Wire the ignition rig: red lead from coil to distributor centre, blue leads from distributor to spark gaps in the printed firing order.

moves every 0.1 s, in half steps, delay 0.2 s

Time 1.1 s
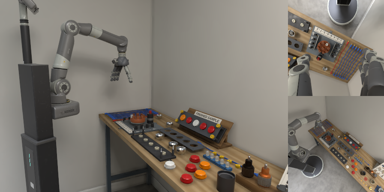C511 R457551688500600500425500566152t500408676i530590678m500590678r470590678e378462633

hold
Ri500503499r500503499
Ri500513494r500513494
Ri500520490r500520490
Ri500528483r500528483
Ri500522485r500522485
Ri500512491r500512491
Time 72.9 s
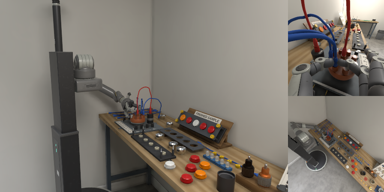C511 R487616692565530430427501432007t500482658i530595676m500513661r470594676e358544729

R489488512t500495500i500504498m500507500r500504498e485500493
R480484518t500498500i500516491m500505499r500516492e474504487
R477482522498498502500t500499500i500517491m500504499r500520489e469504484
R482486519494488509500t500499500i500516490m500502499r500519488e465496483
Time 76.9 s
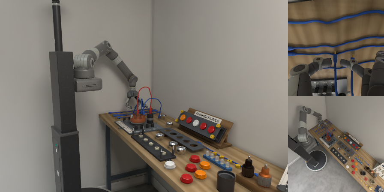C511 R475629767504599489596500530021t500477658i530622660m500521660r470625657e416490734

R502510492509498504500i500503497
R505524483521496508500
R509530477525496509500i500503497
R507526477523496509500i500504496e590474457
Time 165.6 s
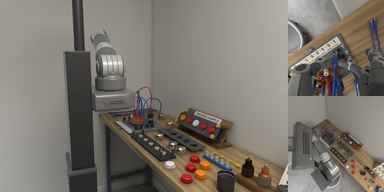C511 R455609690510598517511482598008t500482657i530596675m500514659r470604672e432479603

R559474440501448464500r500494503
R568480446499448465500
R584490456499450465500m500471481r500496502
R587510472500458469500
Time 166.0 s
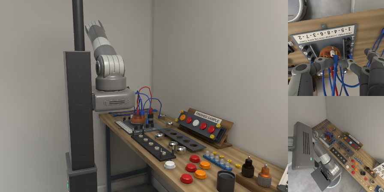C511 R467603676527593525467485593008t500482657i530594676m500514659r470601674e426467594

R578532489500470478500
R557544499500482488500
R531544506501492494500
R513534505500498498500
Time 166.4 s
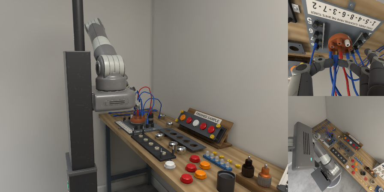C511 R483603670536587534439494579008t500482657i530594676m500514659r470597676e427466595

R502516500
hold
hold
hold
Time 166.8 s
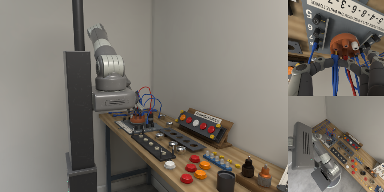C511 R490612671538585537434497575008t500482657i530594676m500514659r470597676e429472599

hold
R500504500
R500510500
R500512500
R500508500
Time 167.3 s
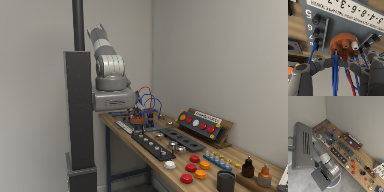C511 R490612671538585537434497575008t500482657i530594676m500514659r470597676e429473599

R504506503
R505504503
R502504498
R495504495
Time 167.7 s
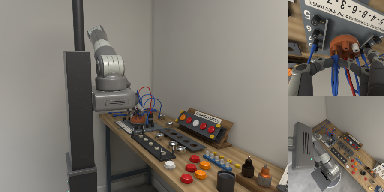C511 R490614671538585537434497575008t500482657i530594676m500514659r470597676e429475600

R491506492
R489506492
R491510492
R493512495
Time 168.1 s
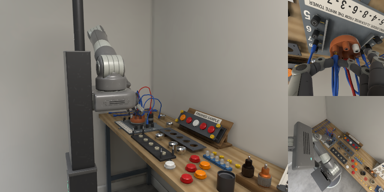C511 R490615671538585537434497575008t500482657i530594676m500514659r470597676e429475600

R495510495
R496510497
R497512495
R495514495t500519487m500472482r500499500
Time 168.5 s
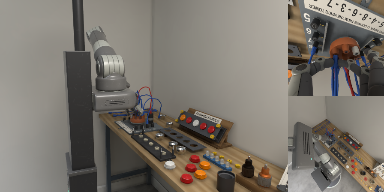C511 R489616670538585537434497575008t500482657i530594676m500514659r470597676e427476600

R495516495
R498514498
R498516498r500499500
R498518498
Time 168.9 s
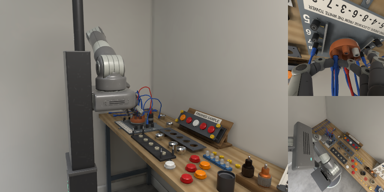C511 R488617670538585537434496575008t500482657i530594676m500514659r470596676e427477601

hold
Rt500518489m500471480
R496518497
hold
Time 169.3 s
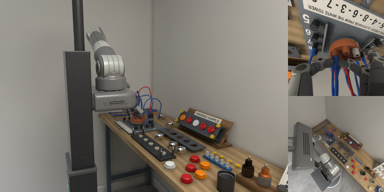C511 R489617670538585537434496575009t500482657i530594676m500514659r470595676e427477601

Rt500514492m500477486
R498508498t500505497m500491496
R498500498t500499500m500500501
R498498498t500498500m500502500
R498498498t500497500m500503500
R493492493
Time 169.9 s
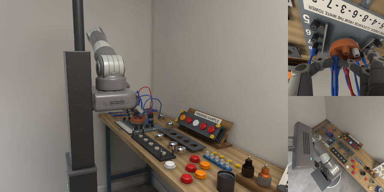C511 R488617670538585537434497575011t500481657i530594676m500515660r470595676e427477601

R488486487
R481478482i500509496m500501500r500509496
R476472479500502500500t500498500i500519490m500503500r500519490
R468460487499508504500t500498501i500520489m500503501r500520488
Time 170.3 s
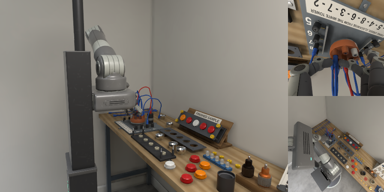C511 R486615668538585537434497575015t500479657i530595676m500517659r470595676e426475599

R463448501496516509500i500517488m500503501r500516489
R459430522493530515500i500512490r500513490
R457412540492542519500i500509493r500509493
R457400542490548520500i500506495r500506495e524464482
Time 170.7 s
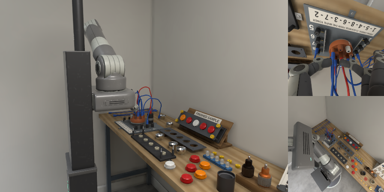C511 R479605666536587532442495581020t500477658i530616664m500520660r470617663e423467593

R462396537488552520500e534470493
R474400529490556518500i500501499
R481410525491560516500
R484416521491560513500
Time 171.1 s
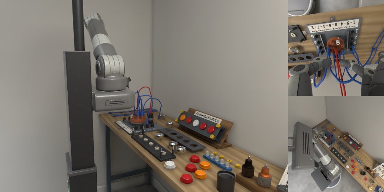C511 R470583674531594513476494597021t500477658i530624658m500521660r470624657e427459589

R491416516494558511500
R507408507496554507500
R525402499497546504500
R534418493498538502500
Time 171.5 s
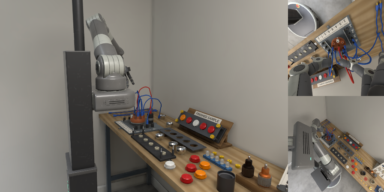C511 R467564678524597496521499598021t500477658i530624657m500521660r470624657e430460591

R533444490498530500500
R522472494498518500500
R509490498
hold
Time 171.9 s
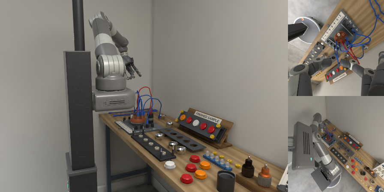C511 R473548676522597489546500589021t500477658i530624657m500521660r470624657e434457591

R500500500500500500500
R500500500
B500500497
B500500490
B500500482
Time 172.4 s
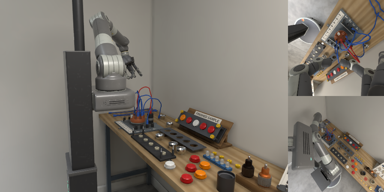C511 R473548676521597489547500588021t500477658i530624657m500521660r470624657e435458591

B500500475
B500500469
R502500498 B500500463
B500500456
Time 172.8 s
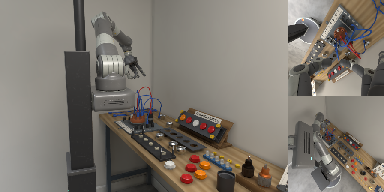C511 R481548675521597487551500586021t500477658i530624657m500521660r470624657e439458591

B500500450
R502500498 B500500445
B500500440
B500500435
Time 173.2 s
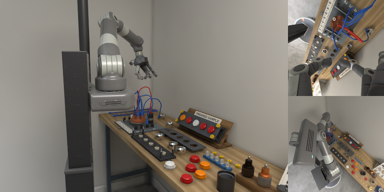C511 R503548668519597485562500578021t500477658i530624657m500521660r470624657e449458591

B500500431
R502498498 B500500428
B500500425
R500500498 B500500422
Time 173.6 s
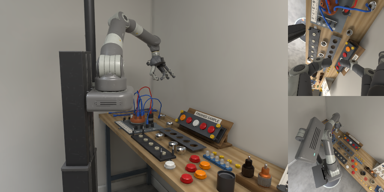C511 R532548654515597481576500565021t500477658i530624657m500521660r470624657e465457589

B500500420
B500500418
B500500417
B500500418
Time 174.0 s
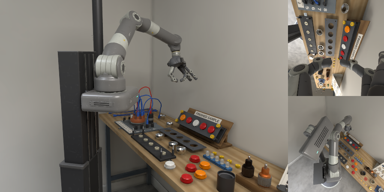C511 R564548629510597478590500545021t500477658i530624657m500521660r470624657e483457582

B500500418
B500500419
B500500421
B500500424
